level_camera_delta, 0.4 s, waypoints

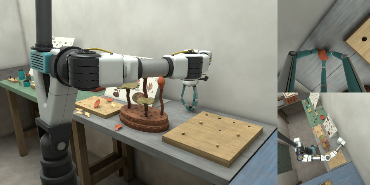R 269 524 1298, 5 100 8, -53 9 -85, 17, tips 0 -31 200, 6 3 200, -6 4 200. Base. Camera 543, -1 31 95, 100 4 0

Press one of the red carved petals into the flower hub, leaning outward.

R507478512500500500499t500499500i499500500m500500500
